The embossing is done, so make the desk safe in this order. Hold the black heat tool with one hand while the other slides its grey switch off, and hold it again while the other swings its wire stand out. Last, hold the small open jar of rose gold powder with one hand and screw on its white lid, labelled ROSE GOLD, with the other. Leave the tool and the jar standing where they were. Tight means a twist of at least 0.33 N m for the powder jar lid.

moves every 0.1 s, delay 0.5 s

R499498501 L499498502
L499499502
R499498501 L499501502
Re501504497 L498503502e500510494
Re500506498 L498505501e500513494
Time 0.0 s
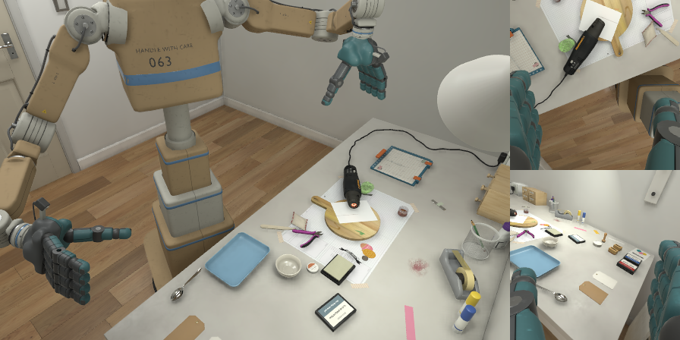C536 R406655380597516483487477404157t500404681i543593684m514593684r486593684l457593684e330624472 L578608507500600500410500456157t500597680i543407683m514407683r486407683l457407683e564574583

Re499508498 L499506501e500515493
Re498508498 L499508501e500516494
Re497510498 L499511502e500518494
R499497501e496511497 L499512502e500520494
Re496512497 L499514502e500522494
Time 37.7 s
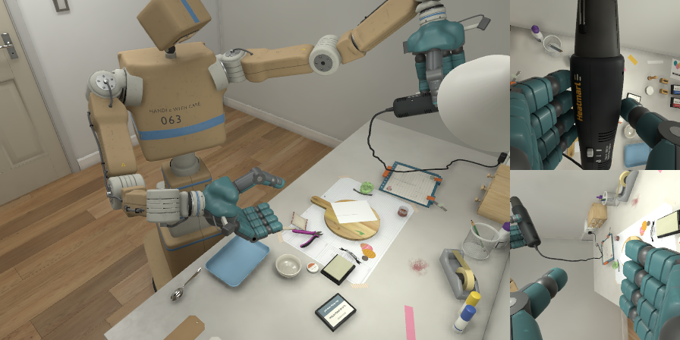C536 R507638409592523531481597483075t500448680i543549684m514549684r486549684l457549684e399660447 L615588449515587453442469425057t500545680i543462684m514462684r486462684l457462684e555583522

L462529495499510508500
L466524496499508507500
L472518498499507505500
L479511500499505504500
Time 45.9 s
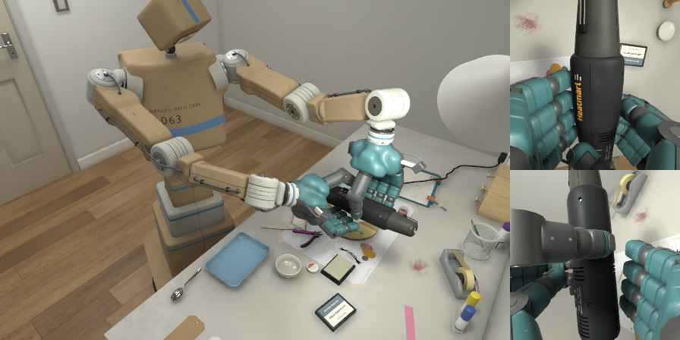C536 R561649419590535524471592473075t500448680i543549684m514549684r486549684l457549684e435634456 L570645413497599484429487431057t500545680i543462684m514462684r486462684l457462684e534609493

Rt500501500i500499500m500499500r500499500l500499500
Rt500511498i500496499m500496499r500496499l500496499
Rt500521495i500492499m500492499r500492499l500492499
Rt500527492i500489498m500489498r500489498l500489498
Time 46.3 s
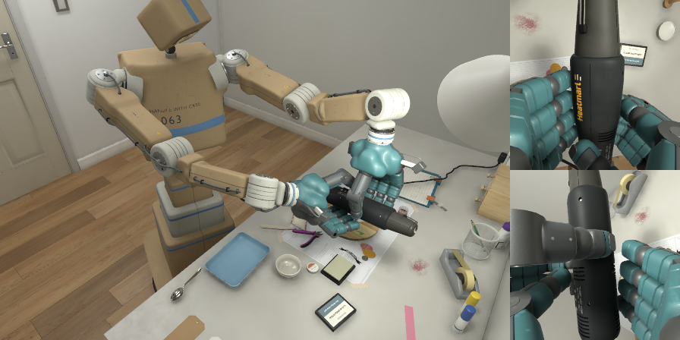C536 R561649419590535524471592473064t500455680i543544683m514544683r486544683l457544683e435634456 L570645413497599484429487431057t500545680i543462684m514462684r486462684l457462684e534609493

Rt500520495i500493499m500493499r500493499l500493499
Rt500516496i500493499m500493499r500492499l500492499
Rt500511498i500495499m500495499r500495499l500495499
Rt500507500i500497500m500497500r500497500l500497500
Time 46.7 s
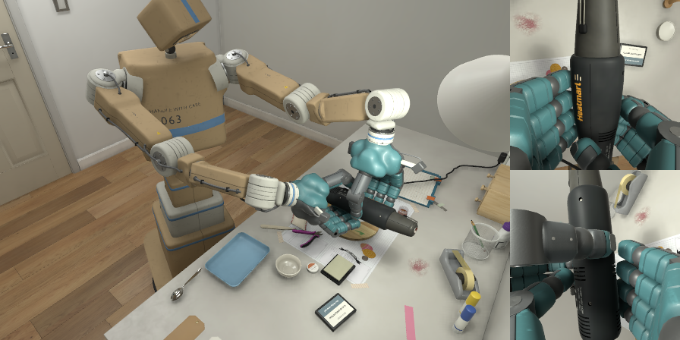C536 R561649419590535524471592473054t500459680i543539683m514539683r486539683l457539683e435634456 L570645413497599484429487431057t500545680i543462684m514462684r486462684l457462684e534609493

Rt500506500
Rt500506500i500498500l500498500
R495498504t500505499m500498500r500498500
R494498505t500504499m500499500r500499500l500499500
R493498507i500499500
R491498509t500503500
R490499511m500499500r500499500
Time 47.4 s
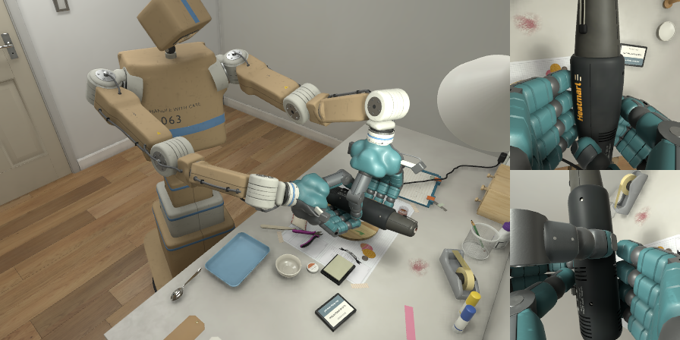C536 R561649419590535524471592473052t500460680i543537683m514537683r486537683l457537683e435634456 L570645413497599484429487431057t500545680i543462684m514462684r486462684l457463684e534609493

R489499512t500505500
R490498512t500506499
R490498512
R490499511t500505499 Ll500516495
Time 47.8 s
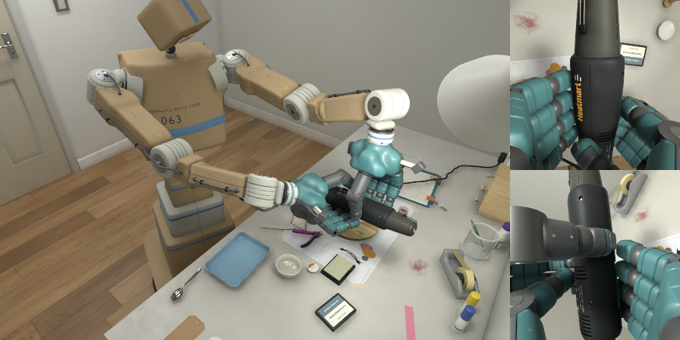C536 R560649420590535524471592473053t500459680i543538684m514538684r486538684l457538684e435635456 L570645414497599484429487431057t500545680i543462684m514462684r486462684l457463684e534609493

R492498509t500504499
R493498509t500504499
R494498507t500506498
Rt500511498i500496499m500497499r500497499l500496499
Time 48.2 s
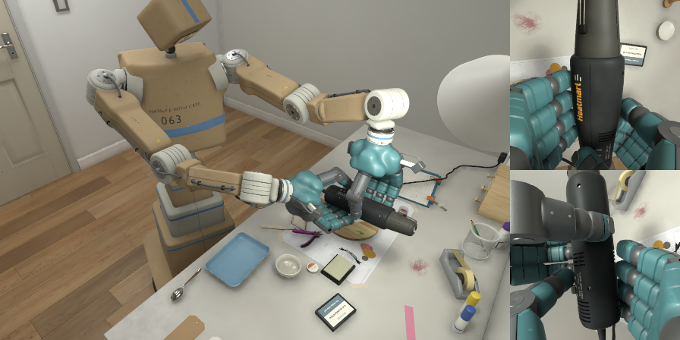C536 R557649423590536524471592473053t500459681i543538684m514538684r486538684l457538684e433642459 L570645413497599484429487431057t500545680i543462684m514462684r486462684l457463684e534609493

Rt500516497i500494499m500495499r500495499l500494499
Rt500520495i500492498m500493498r500493498l500492498
Rt500515497i500494499m500495499r500495499l500494499
Rt500504500i500498500m500499500r500499500l500498500
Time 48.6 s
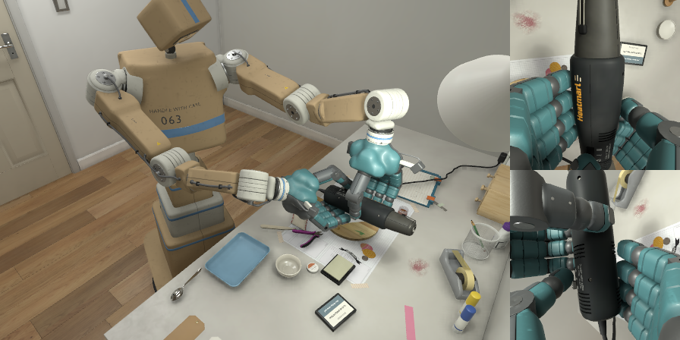C536 R556649425590536524471592474057t500456681i543539684m514539684r486539684l457539684e432646460 L570646414497599484429487431057t500545680i543463683m514462683r486462683l457463683e534610493

R497498503t500499500i500501500m500501500r500501500l500501500
R498498502t500498500i500502500m500502500r500502500l500502500
Rt500498500i500502500m500502500r500502500l500502500
R496497500t500498500i500503500m500503500r500503500l500503500
R493495499t500494500i500507500m500507500r500507500l500507500
R487493498t500491500i500508500m500508500r500508500l500508500
R481491497t500493500
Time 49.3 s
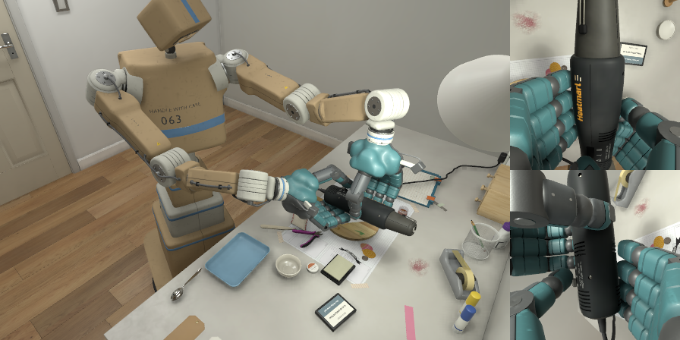C536 R556649425590535524471592473058t500456681i543540684m514540684r486540684l457540684e432646460 L570645414497599484429487431057t500545680i543463683m514462683r486462683l457463683e534609493

R476489495t500497500
R474487495
R474489495
R478490497
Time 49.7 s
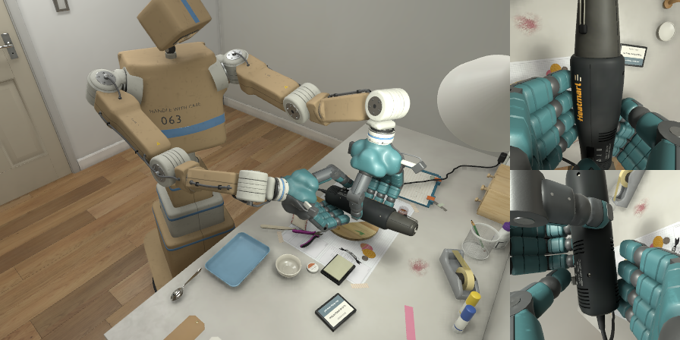C536 R555649424590536524471592473065t500453681i543543684m514543684r486543684l457543684e431646460 L570645413497599484429487431057t500545680i543463683m514463683r486463683l457463683e534609493

R485493498
R491494499
R495496501
hold
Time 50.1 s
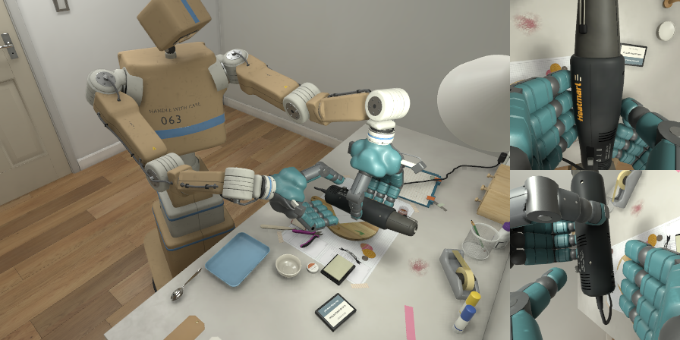C536 R546645422590536524471592473076t500447681i543549684m514549684r486549684l457549684e427651458 L570645413497599484429487431057t500545680i543463683m514463683r486463683l457463683e534608493

hold
hold
hold
hold
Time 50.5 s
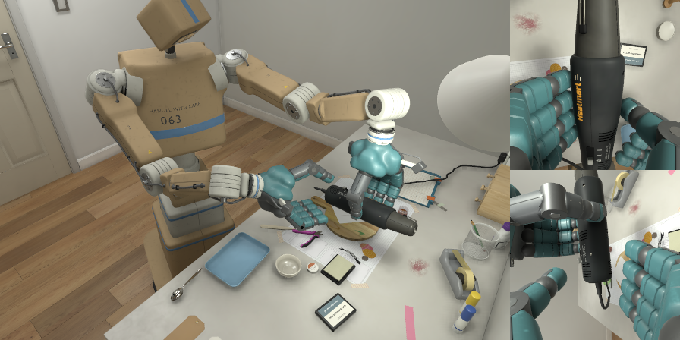C536 R539643420590536524471592473076t500447681i543549684m514549684r486549684l457549684e423653457 L570645413497599484429487431057t500545680i543463683m514463683r486463683l457463683e534608493

hold
hold
hold
hold
hold
hold
hold
hold
hold
hold
hold
hold
hold
hold
hold
hold
hold
hold
hold
hold
hold
hold
hold
hold
hold
hold
hold
hold
hold
hold
hold
hold
hold
hold
hold
hold
hold
hold
hold
hold
hold
hold
hold
hold
hold
hold
hold
hold
hold
hold
hold
hold
hold
hold
hold
hold
hold
hold
hold
hold
hold
hold
hold
hold
hold
hold
hold
hold
hold
hold
hold
hold
hold
hold
hold
hold
hold
hold
hold
hold
hold
hold
hold
hold
hold
hold
hold
hold
hold
hold
hold
hold
hold
hold
hold
hold
hold
hold
hold
hold
hold
hold
hold
hold
hold
hold
hold
hold
hold
hold
hold
hold
hold
hold
hold
hold
hold
hold
hold
hold
Ll500517494
hold
hold
hold
hold
hold
hold
hold
hold
hold
hold
hold
hold
hold
hold
hold
hold
hold
hold
hold
hold
hold
hold
hold
hold
hold
hold
hold
hold
hold
hold
hold
hold
hold
hold
hold
hold
hold
hold
hold
hold
hold
hold
hold
hold
hold
hold
hold
hold
hold
hold
hold
hold
hold
hold
hold
hold
hold
hold
hold
hold
hold
hold
hold
hold
hold
hold
hold
hold
hold
hold
hold
hold
hold
hold
hold
hold
hold
hold
hold
hold
hold
hold
hold
hold
hold
hold
hold
hold
hold
hold
hold
hold
hold
hold
hold
hold
hold
hold
hold
hold
hold
hold
hold
hold
hold
hold
hold
hold
hold
hold
hold
hold
hold
hold
hold
hold
hold
hold
hold
hold
hold
hold
hold
hold
hold
hold
hold
hold
hold
hold
hold
hold
hold
hold
hold
hold
hold
hold
hold
hold
hold
hold
hold
hold
hold
hold
hold
hold
hold
hold
hold
hold
hold
hold
hold
hold
hold
hold
hold
hold
hold
hold
hold
hold
hold
hold
hold
hold
hold
hold
hold
hold
hold
hold
hold
hold
hold
hold
hold
hold
hold
hold
hold
hold
hold
hold
hold
hold
hold
hold
hold
hold
hold
hold
hold
hold
hold
hold
hold
hold
hold
hold
hold
hold
hold
hold
hold
hold
hold
hold
hold
hold
hold
hold
hold
hold
hold
hold
hold
hold
hold
hold
hold
hold
hold
hold
hold
hold
hold
hold
hold
hold
hold
hold
hold
hold
hold
hold
hold
hold
hold
hold
hold
hold
hold
hold
hold
hold
hold
hold
hold
hold
hold
hold
hold
hold
hold
hold
hold
hold
hold
hold
hold
hold
hold
hold
hold
hold
hold
hold
hold
hold
hold
hold
hold
hold
hold
hold
hold
hold
hold
hold
hold
hold
hold
hold
hold
hold
hold
hold
hold
hold
hold
hold
hold
hold
hold
hold
hold
hold
hold
hold
hold
hold
hold
hold
hold
hold
hold
hold
hold
hold
hold
hold
hold
hold
hold
hold
hold
hold
hold
hold
hold
Li500511498m500512498r500512498
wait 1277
Lt500471493i500510499m500511498r500511498
hold
hold
hold
hold
hold
hold
hold
hold
hold
hold
hold
hold
hold
hold
hold
hold
hold
hold
hold
hold
hold
hold
hold
hold
hold
hold
hold
hold
hold
hold
hold
hold
hold
hold
hold
hold
hold
hold
hold
hold
hold
hold
hold
hold
hold
hold
hold
hold
hold
hold
hold
hold
hold
hold
hold
hold
hold
hold
hold
hold
hold
hold
hold
hold
hold
hold
hold
hold
hold
hold
hold
hold
hold
hold
hold
hold
hold
hold
hold
hold
hold
hold
hold
hold
hold
hold
hold
hold
hold
hold
hold
hold
hold
hold
hold
hold
hold
hold
hold
hold
hold
hold
hold
hold
hold
hold
hold
hold
hold
hold
hold
hold
hold
hold
hold
hold
hold
hold
hold
hold
hold
hold
hold
hold
hold
hold
hold
hold
hold
hold
hold
hold
hold
hold
hold
hold
hold
hold
hold
hold
hold
hold
hold
hold
hold
hold
hold
hold
hold
hold
hold
hold
hold
hold
hold
hold
hold
hold
hold
hold
hold
hold
hold
hold
hold
hold
hold
hold
hold
hold
hold
hold
hold
hold
hold
hold
hold
hold
hold
hold
hold
hold
hold
hold
hold
hold
hold
hold
hold
hold
hold
hold
hold
hold
hold
hold
hold
hold
hold
hold
hold
hold
hold
hold
hold
hold
hold
hold
hold
hold
hold
hold
hold
hold
hold
hold
hold
hold
hold
hold
hold
hold
hold
hold
hold
hold
hold
hold
hold
hold
hold
hold
hold
hold
hold
hold
hold
hold
hold
hold
hold
hold
hold
hold
hold
hold
hold
hold
hold
hold
hold
hold
hold
hold
hold
hold
hold
hold
hold
hold
hold
hold
hold
hold
hold
hold
hold
hold
hold
hold
hold
hold
hold
hold
hold
hold
hold
hold
hold
hold
hold
hold
hold
hold
hold
hold
hold
hold
hold
hold
hold
hold
hold
hold
hold
hold
hold
hold
hold
hold
hold
hold
hold
hold
hold
hold
hold
hold
hold
hold
hold
hold
hold
hold
hold
hold
hold
hold
hold
hold
hold
hold
hold
hold
hold
hold
hold
hold
hold
hold
hold
hold
hold
hold
hold
hold
hold
hold
hold
hold
hold
hold
hold
hold
hold
hold
hold
hold
hold
hold
hold
hold
hold
hold
hold
hold
hold
hold
hold
hold
hold
hold
hold
hold
hold
hold
hold
hold
hold
hold
hold
hold
hold
hold
hold
hold
hold
hold
hold
hold
hold
hold
hold
hold
hold
hold
hold
hold
hold
hold
hold
hold
hold
hold
hold
hold
hold
hold
hold
hold
hold
hold
hold
hold
hold
hold
hold
hold
hold
hold
hold
hold
hold
hold
hold
hold
hold
hold
hold
hold
hold
hold
hold
hold
hold
hold
hold
hold
hold
hold
hold
hold
hold
hold
hold
hold
hold
hold
hold
hold
hold
hold
hold
hold
hold
hold
hold
hold
hold
hold
hold
hold
hold
hold
hold
hold
hold
hold
hold
hold
hold
hold
hold
hold
hold
hold
hold
hold
hold
hold
hold
hold
hold
hold
hold
hold
hold
hold
hold
hold
hold
hold
hold
hold
hold
hold
hold
hold
hold
hold
hold
hold
hold
hold
hold
hold
hold
hold
hold
hold
hold
hold
hold
hold
hold
hold
hold
hold
hold
hold
hold
hold
hold
hold
hold
hold
hold
hold
hold
hold
hold
hold
hold
hold
hold
hold
hold
hold
hold
hold
hold
hold
hold
hold
hold
hold
hold
hold
hold
hold
hold
hold
hold
hold
hold
hold
hold
hold
hold
hold
hold
hold
hold
hold
hold
hold
hold
hold
hold
hold
hold
hold
hold
hold
hold
hold
hold
hold
hold
hold
hold
hold
hold
hold
hold
hold
hold
hold
hold
hold
hold
hold
hold
hold
hold
hold
hold
hold
hold
hold
hold
hold
hold
hold
hold
hold
hold
hold
hold
hold
hold
hold
hold
hold
hold
hold
hold
hold
hold
hold
hold
hold
hold
hold
hold
hold
hold
hold
hold
hold
hold
hold
hold
hold
hold
hold
hold
hold
hold
hold
hold
hold
hold
hold
hold
hold
hold
hold
hold
hold
hold
hold
hold
hold
hold
hold
hold
hold
hold
hold
hold
hold
hold
hold
hold
hold
hold
hold
hold
hold
hold
hold
hold
hold
hold
hold
hold
hold
hold
hold
hold
hold
hold
hold
hold
hold
hold
hold
hold
hold
hold
hold
hold
hold
hold
hold
hold
hold
hold
hold
hold
hold
hold
hold
hold
hold
hold
hold
hold
hold
hold
hold
hold
hold
hold
hold
hold
hold
hold
hold
hold
hold
hold
hold
hold
hold
hold
hold
hold
hold
hold
hold
hold
hold
hold
hold
hold
hold
hold
hold
hold
hold
hold
hold
hold
hold
hold
hold
hold
hold
hold
hold
hold
hold
hold
hold
hold
hold
hold
hold
hold
hold
hold
hold
hold
hold
hold
hold
hold
hold
hold
hold
hold
hold
hold
hold
hold
hold
hold
hold
hold
hold
hold
hold
hold
hold
hold
hold
hold
hold
hold
hold
hold
hold
hold
hold
hold
hold
hold
hold
hold
hold
hold
hold
hold
hold
hold
hold
hold
hold
hold
hold
hold
hold
hold
hold
hold
hold
hold
hold
hold
hold
hold
hold
hold
hold
hold
hold
hold
hold
hold
hold
hold
hold
hold
hold
hold
hold
hold
hold
hold
hold
hold
hold
hold
hold
hold
hold
hold
hold
hold
hold
hold
hold
hold
hold
hold
hold
hold
hold
hold
hold
hold
hold
hold
hold
hold
hold
hold
hold
hold
hold
hold
hold
hold
hold
hold
hold
hold
hold
hold
hold
hold
hold
hold
hold
hold
hold
hold
hold
hold
hold
hold
hold
hold
hold
hold
hold
hold
hold
hold
hold
hold
hold
hold
hold
hold
hold
hold
hold
hold
hold
hold
hold
hold
hold
hold
hold
hold
hold
hold
hold
hold
hold
hold
hold
hold
hold
hold
hold
hold
hold
hold
hold
hold
hold
hold
hold
hold
hold
hold
hold
hold
hold
hold
hold
hold
hold
hold
hold
hold
hold
hold
hold
hold
hold
hold
hold
hold
hold
hold
hold
hold
hold
hold
hold
hold
hold
hold
hold
hold
hold
hold
hold
hold
hold
hold
hold
hold
hold
hold
hold
hold
hold
hold
hold
hold
hold
hold
hold
hold
hold
Lm500510499r500510499
hold
hold
hold
hold
hold
hold
hold
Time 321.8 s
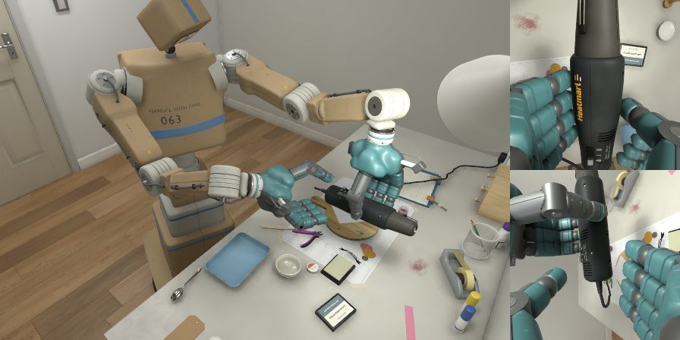C536 R539643420590536524471592473076t500447681i543549684m514549684r486549684l457549684e423653457 L570645413497599484429487431057t500545680i543462684m514462684r486462684l457462684e534609493

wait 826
Ri500499500m500499500r500499500l500499500
R496496502499499499500t500506500i500494500m500494500r500494500l500494500 L497498504498501501500
R494493503497497498500t500511500i500489500m500489500r500489500l500489500 L498499504496503501500
R491489505495494497500t500507499i500497499m500497499r500497499l500497499 L499500507493506501500
R489484507494491496500t500501500i500498500m500498500r500498500l500498500 L498500509490510501500
R485479509492489495500t500504500i500497500m500497500r500497500l500497500 L497500516487513501500
R483475511490487494500t500508499i500496500m500496500r500496500l500496500 L494499521486515502500
R481474512489485493500t500519496i500492499m500492499r500492499l500492499 L489496529487517502500
R480473512489484493500t500501500i500499500m500499500r500499500l500499500 L484492534487518501500
